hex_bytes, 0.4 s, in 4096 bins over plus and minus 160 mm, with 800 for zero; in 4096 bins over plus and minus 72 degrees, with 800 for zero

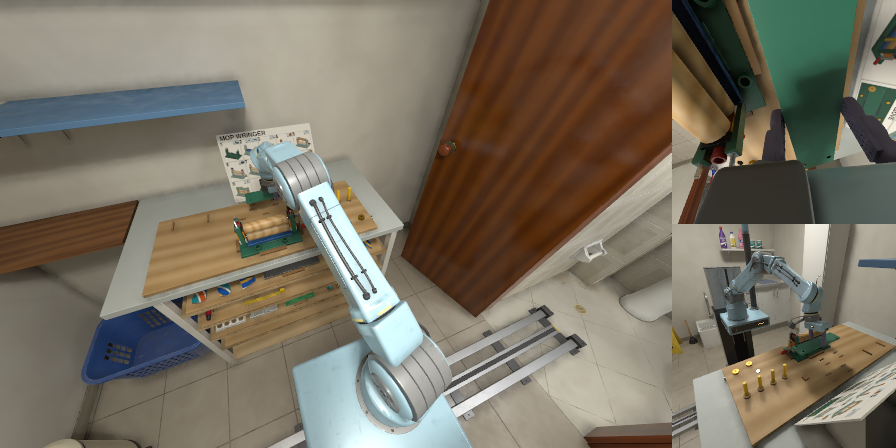R -236 555 691, -7 98 20, -35 -21 91, 56. Base. Camera 1544, 0 72 70, 100 0 0

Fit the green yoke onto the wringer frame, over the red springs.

A116615277F57FF7F55A9800800800
